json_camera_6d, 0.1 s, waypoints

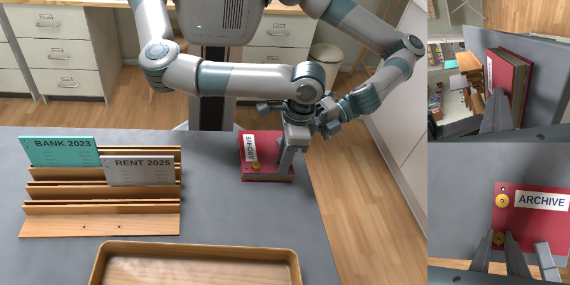R 181 60 837, -5 70 71, 4 -71 71, 22. L 193 0 896, -88 47 5, 33 54 77, 0. Base. Camera 1479, 5 -71 -71
{"right": {"position": [0.181, 0.060, 0.837], "rotation": [-0.998, -0.060, -0.005, 0.039, -0.707, 0.706], "gripper": 0.022}, "left": {"position": [0.193, 0.000, 0.896], "rotation": [-0.335, -0.697, 0.634, 0.328, 0.544, 0.772], "gripper": 0.000}, "base": [0.000, 0.000, 0.000]}

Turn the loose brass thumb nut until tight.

{"right": {"position": [0.182, 0.060, 0.836], "rotation": [-0.997, 0.013, -0.079, -0.065, -0.710, 0.701], "gripper": 0.012}, "left": {"position": [0.193, 0.002, 0.899], "rotation": [-0.331, -0.707, 0.625, 0.339, 0.529, 0.778], "gripper": 0.000}, "base": [0.000, -0.001, 0.000]}
